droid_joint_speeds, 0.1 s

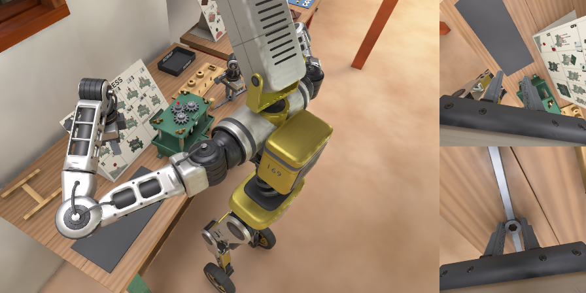R joints 88 55 -124 89 -91 54 -52, 440 -337 16, 0 0 -100, 100 -6 0, 28. L joints 77 75 -53 123 -78 112 109, 331 320 306, 0 0 -100, 87 -49 0, 34. Torso joints 452. Base. Camera -220 503 975, 39 -47 -79, -72 -69 5

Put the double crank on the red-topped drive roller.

[0.13, 0.07, 0.02, 0.13, 0.00, 0.13, 0.04, 1.00, 0.00, 0.02, 0.00, 0.01, 0.01, -0.01, -0.01, 0.69, 0.001, 0.000, 0.000, 0.00]
